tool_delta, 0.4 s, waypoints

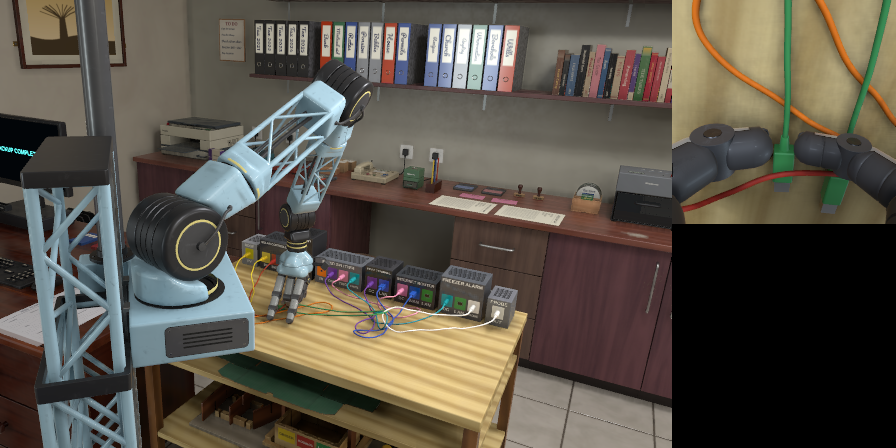R -92 757 1545, 0 100 0, -32 0 -95, 13, tips 0 -20 157, 30 123 159, 0 17 159, -30 120 161. Base. Camera 1565, 1 31 95, 100 -4 0

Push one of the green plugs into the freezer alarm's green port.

R501500511500500500501t500500501i500501499m500501502r500505495 B500500500
